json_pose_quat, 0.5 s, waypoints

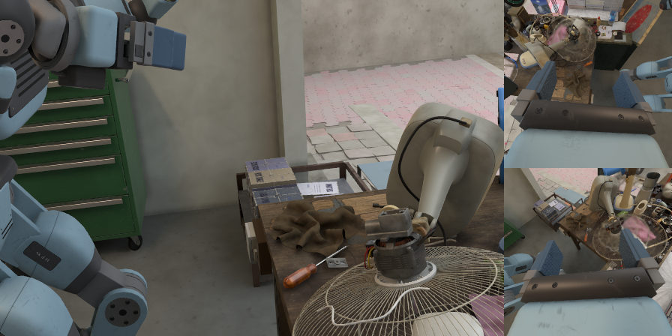R 410 -485 565, 66 68 -33, 73 -68 5, 94. L 573 218 640, 12 -88 -46, -98 -3 -19, 94. Camera 472 -1092 661, 8 92 -38, 99 -11 -8
{"right": {"position": [0.410, -0.485, 0.565], "rotation": [0.210, -0.743, -0.338, -0.539], "gripper": 0.094}, "left": {"position": [0.573, 0.218, 0.640], "rotation": [0.299, 0.577, -0.629, 0.426], "gripper": 0.094}}

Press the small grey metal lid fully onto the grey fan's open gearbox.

{"right": {"position": [0.425, -0.476, 0.545], "rotation": [0.205, -0.758, -0.323, -0.528], "gripper": 0.091}}
